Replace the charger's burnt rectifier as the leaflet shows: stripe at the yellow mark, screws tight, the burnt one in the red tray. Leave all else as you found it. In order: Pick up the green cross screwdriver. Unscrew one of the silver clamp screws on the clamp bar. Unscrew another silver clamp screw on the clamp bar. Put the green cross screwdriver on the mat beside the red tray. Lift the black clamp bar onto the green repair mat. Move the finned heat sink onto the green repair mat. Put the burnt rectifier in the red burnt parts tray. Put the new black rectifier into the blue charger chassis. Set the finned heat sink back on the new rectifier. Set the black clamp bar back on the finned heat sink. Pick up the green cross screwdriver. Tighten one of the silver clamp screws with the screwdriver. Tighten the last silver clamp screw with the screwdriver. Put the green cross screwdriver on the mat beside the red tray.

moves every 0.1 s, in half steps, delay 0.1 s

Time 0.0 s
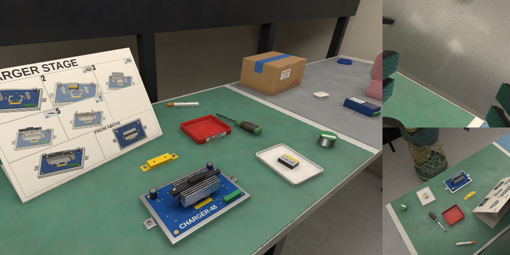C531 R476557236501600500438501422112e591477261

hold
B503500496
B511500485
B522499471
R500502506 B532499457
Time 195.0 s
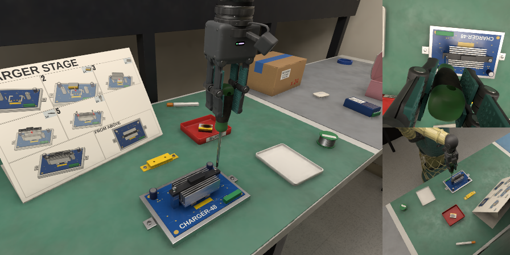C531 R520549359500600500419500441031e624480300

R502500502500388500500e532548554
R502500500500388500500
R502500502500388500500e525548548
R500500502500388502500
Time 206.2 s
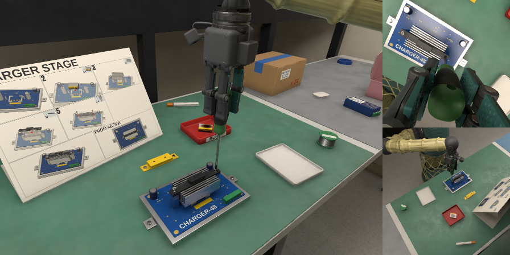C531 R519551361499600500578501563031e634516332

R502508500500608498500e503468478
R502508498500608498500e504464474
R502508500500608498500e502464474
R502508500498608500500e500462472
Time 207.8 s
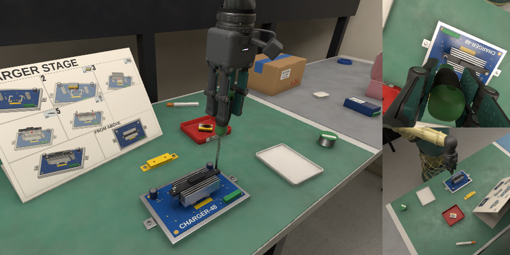C531 R520551359499600501412499452031e625480300

R494510500496618498500e444458442
R494510502498618498500e440460440
R496510502498620498500e436464438
R496510502498620498500e430466435
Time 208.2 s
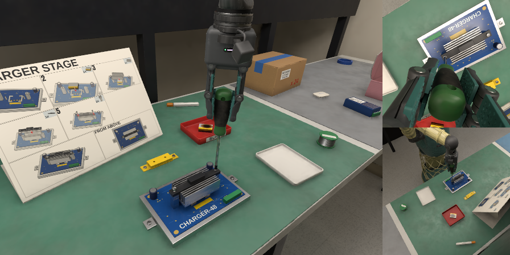C531 R519551359499600500408499538031e613471287

R498510504498618498500e424470435
R498510504498618498500e420476437
R500510504498620496500e416482436
R500510504498620496500e410488436
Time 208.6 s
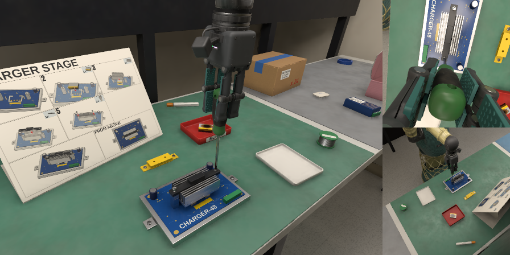C531 R519551359498600500472500596031e598465273

R502510504498618496500e408494438
R502510502498614496500e410500442
R502510502498588496500
R502510500500556498500
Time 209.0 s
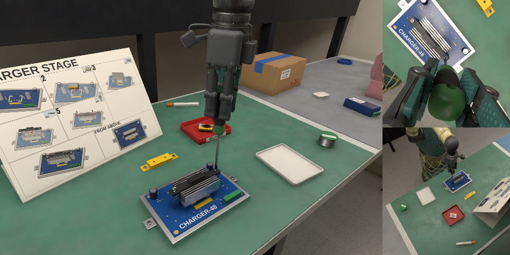C531 R519551360499600500547501588031e584464263

R500510500500528498500
R500510500
hold
hold
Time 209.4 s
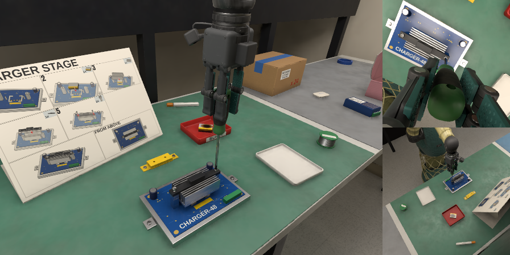C531 R519551360499600500568500573031e578465259

R500506500
R500504500
R500496500500492498500
R500488498500478498500
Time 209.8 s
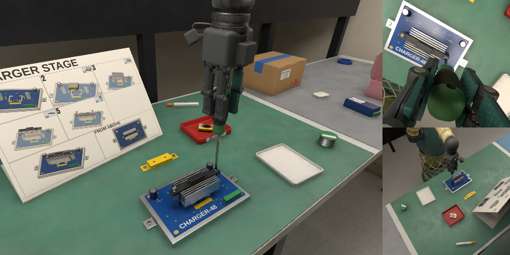C531 R519551361499600500568500574031e578465259

R500486496500446498500
R498492496500414500500e565496542
R498498496500396500500e581500555
R500500494500390500500
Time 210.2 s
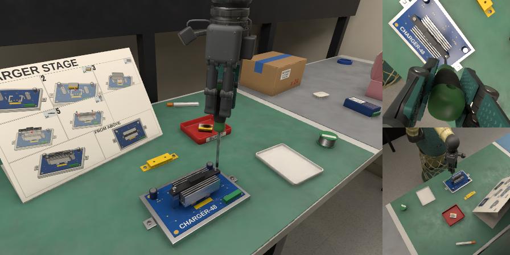C531 R519549360500600500515500599031e590464267

R501498492500388502500e580510559
R501498492500390502500e578516563
R502500496500388500500e574522565
R504500496500388500500
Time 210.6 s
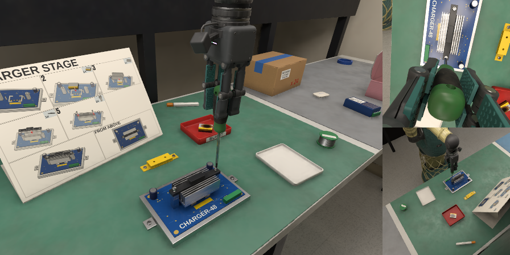C531 R519549358500600500435500576031e607467280

R504498496500388500500e564532564
R504498496500390500500
R506500500500388500500e554540564
R506500500500388500500
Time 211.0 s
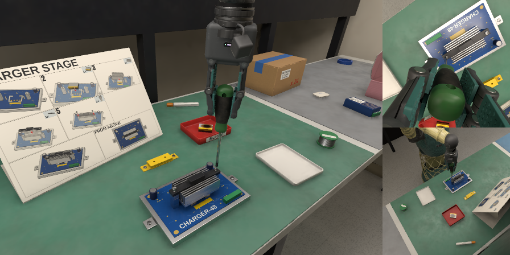C531 R520549358500600500400500501031e620475293

R506500500500388500500e544546561
R504500500500388500500
R504502504500388500500e532548556
R502500504500388500500
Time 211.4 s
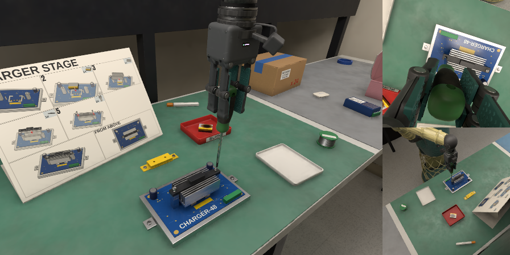C531 R521549359500600500433500425031e629485305

R502500506500388500500e523548552
R502500506500390500500
R500500506502390500500e515548545
R498500506502392500500
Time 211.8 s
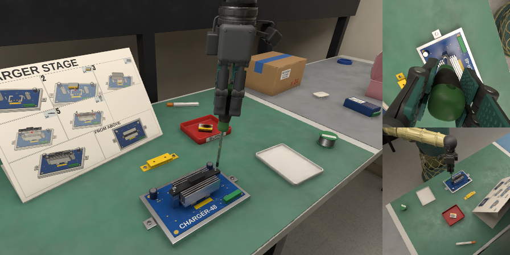C531 R521549360500600500511500401031e633495316

R496500506500392500500e507544539
R496500504500394500500
R496500504500394500500e502542532
R494500502500394500500
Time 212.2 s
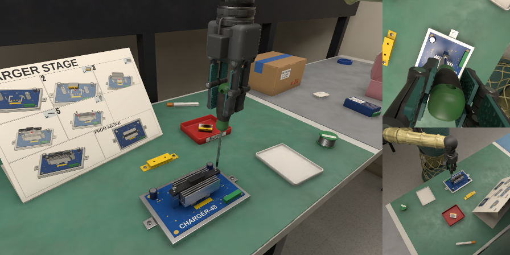C531 R521549361500600500580500440031e634504323

R492500501500392500500e498540530
R492500499502392502500e498538530
R494500500500394502500e498536526
R496500498500394500500
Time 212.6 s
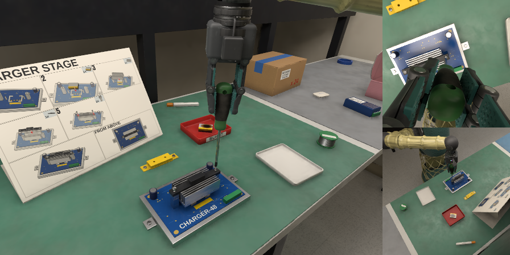C531 R519549361499600500599501517031e634512330

R494500498502392500500e492534524
R492500495502392500500
R496500496500410500500e493530520
R498500496500440500500
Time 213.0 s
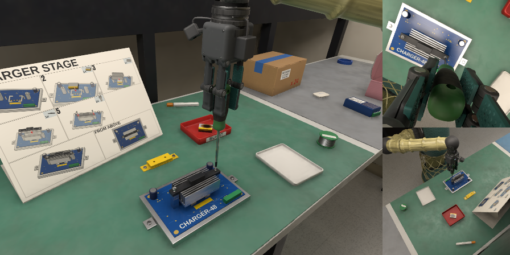C531 R518549361500600500564500577031e633517333

R498500498500466500500
R498498498500486500500
hold
hold
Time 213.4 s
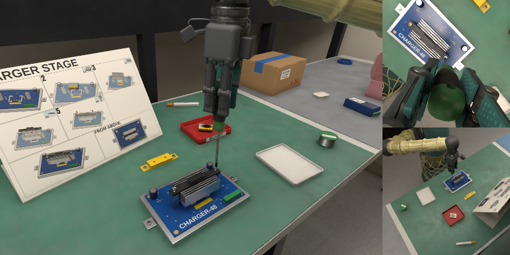C531 R518549361500600500545501589031e632520335

hold
R500502500
R500504500
R500506498
R498508498500502500500
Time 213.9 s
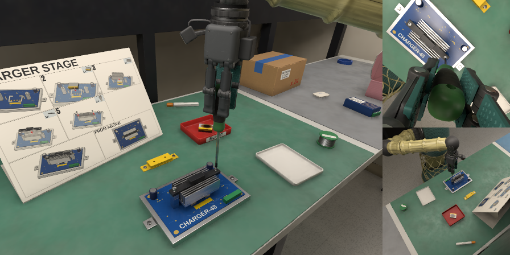C531 R518550361500600500546501589031e632520335

R498510500500516500500
R500512502500538500500e502496498
R502510502500568500500e505488492
R504510504500592498500e505478486
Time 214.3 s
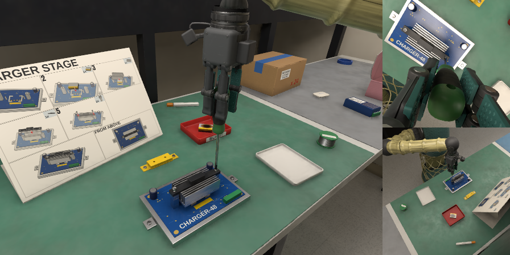C531 R518551361499600500569501572031e633519334

R504510504500604498500e505470480
R504508502500608498500e505466478
R504508500500610498500e504466476
R504508500498610498500e504464474
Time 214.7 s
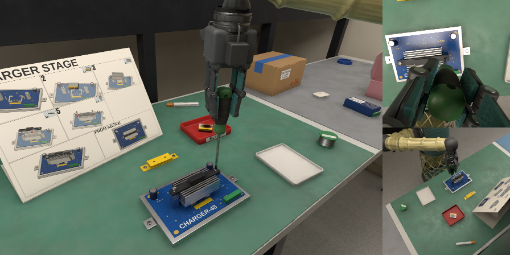C531 R520551361499600500600501500031e634512329

R504508500498608498500e502464474
R504508498498610498500e502462472
R504508496500610498500e500462470
R504508496500610498500e498462468
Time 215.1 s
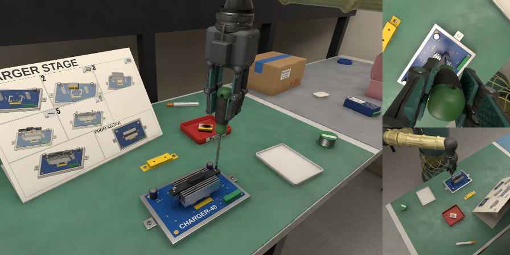C531 R521551361499600500568501427031e635503323

R502508496498610498500e492458465
R500508496498608498500e488456463
R500508494500608498500e487456461
R498508494500610498500e483456459
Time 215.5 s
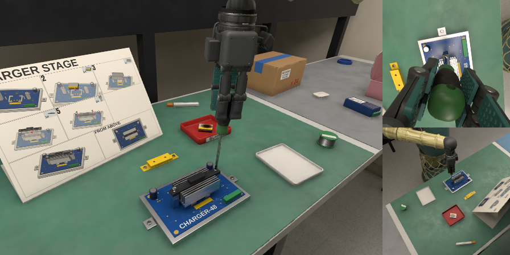C531 R521551360499600500493500400031e634494315

R498508496498610498500e477454456
R496508496498610498500e473454454
R494508496498608498500e469454454
R494508496498604498500e465456454
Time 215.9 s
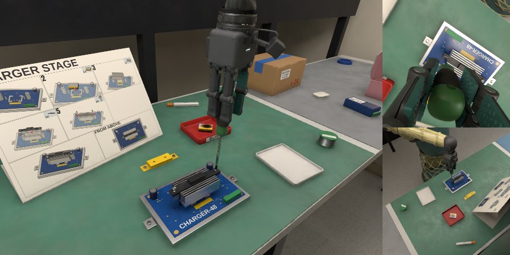C531 R521551359499600500423499436031e629484305

R496508498498578498500e472468464
R498508500498550498500e479482479
R500508500498526498500
hold
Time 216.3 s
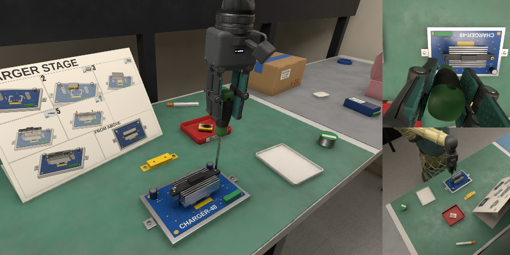C531 R520551358499600500405499470031e625480300

R500508500
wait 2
R500504500
R500500500
R500488500
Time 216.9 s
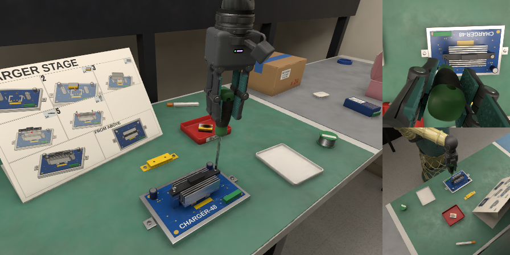C531 R520551358500600500404500471031e625480300

R498476498500494500500
R493470491500466500500
R485474483502436500500e506518524
R477494484502412498500e507532541
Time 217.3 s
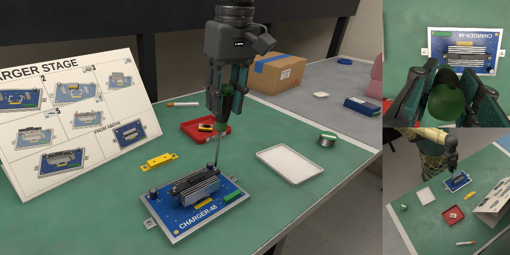C531 R519547357500600500411500455031e625481302

R475502486500398498500e505540546
R473502482500392500500e501540546
R471500480500392502500e497540544
R469500482500390500500e491540544
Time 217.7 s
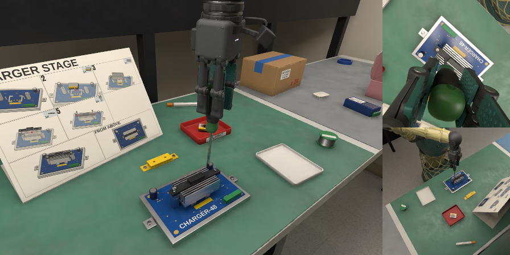C531 R514547354500600500458501409031e626488309

R469500486500390500500e487540543
R467500484500390500500e483540541
R467500482500392500500e480540537
R465500482500392500500e476538534
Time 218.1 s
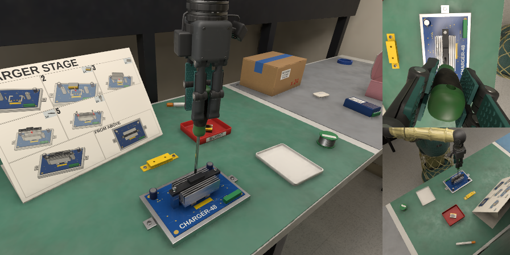C531 R507547351500600500540500408031e623496319

R465500482500390500500e474538532
R465500480500392500500e472538530
R467502480500398500500e472534528
R475500484500424500500e477524521
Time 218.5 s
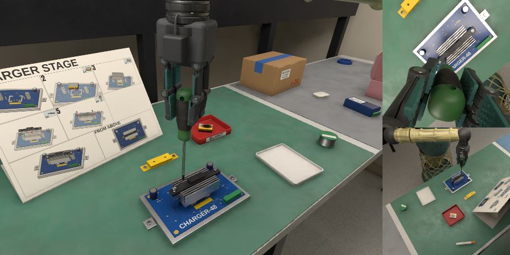C531 R499547346500600500597500476031e616506327

R483500491500456500500
R492500495500480500500
R498500498500494502500
hold
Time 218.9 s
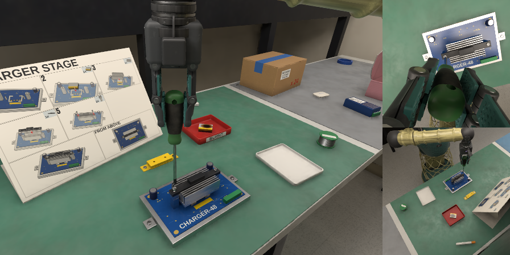C531 R496547344500600500600500506031e613508328

R502498500500500500500
R500500500
R498506500
R500510500
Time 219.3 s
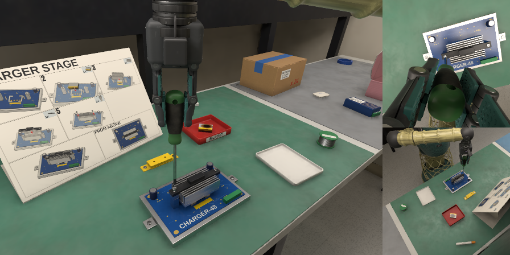C531 R496547344500600500600500506031e614508329

R500510500
R500510498500504500500
R500512498500522500500
R502512500500544500500e505490492
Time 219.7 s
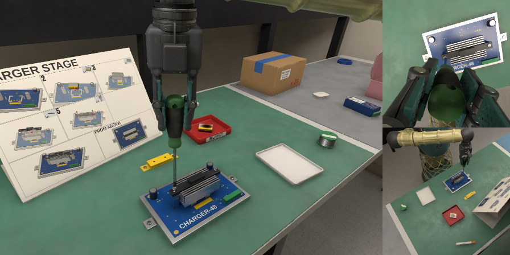C531 R496549344500600500600500505031e614509329

R504508498500574500500e505478482
R504510498500598498500e504464472
R502508496498610498500e498458466
R502508496500612498500e497454462
